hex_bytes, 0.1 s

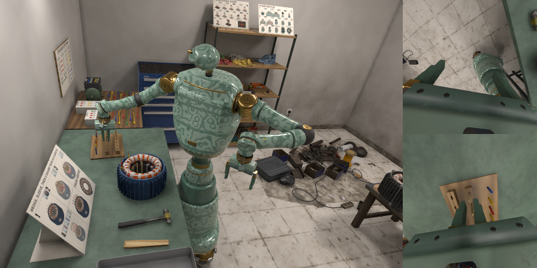R -486 851 1333, 0 100 0, -94 0 -34, 17. L 251 733 900, 0 100 1, -87 -1 49, 110. Base. Camera 1772, 6 49 87, 99 -11 0

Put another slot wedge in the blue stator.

7DC7EC83E80280081DD85800800800800800800000800800800
